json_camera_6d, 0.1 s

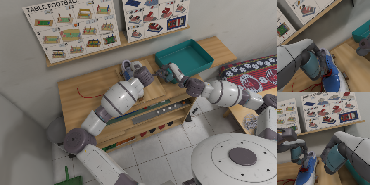R 125 -122 1099, -78 10 62, 0 -99 15, 0, tips 30 55 100, 26 59 153, 8 55 93. L -17 -116 1144, -10 34 94, 36 89 -28, 0, tips 24 -49 134, 28 -65 136, 9 -56 78. Base. Camera 1826, 0 -54 -84
{"right": {"position": [0.125, -0.122, 1.099], "rotation": [-0.625, -0.118, -0.771, -0.003, -0.988, 0.154], "gripper": 0.000, "thumb": [0.030, 0.055, 0.100], "index": [0.026, 0.059, 0.153], "middle": [0.008, 0.055, 0.093]}, "left": {"position": [-0.017, -0.116, 1.144], "rotation": [0.930, -0.306, 0.205, 0.355, 0.890, -0.285], "gripper": 0.000, "thumb": [0.024, -0.049, 0.134], "index": [0.028, -0.065, 0.136], "middle": [0.009, -0.056, 0.078]}, "base": [0.000, 0.000, 0.000]}

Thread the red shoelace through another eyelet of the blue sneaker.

{"right": {"position": [0.125, -0.122, 1.099], "rotation": [-0.626, -0.118, -0.771, -0.003, -0.988, 0.153], "gripper": 0.000, "thumb": [0.030, 0.055, 0.100], "index": [0.026, 0.060, 0.154], "middle": [0.008, 0.055, 0.093]}, "left": {"position": [-0.017, -0.117, 1.142], "rotation": [0.930, -0.310, 0.198, 0.358, 0.887, -0.293], "gripper": 0.000, "thumb": [0.025, -0.059, 0.129], "index": [0.030, -0.055, 0.130], "middle": [0.009, -0.056, 0.078]}, "base": [0.000, 0.000, 0.000]}
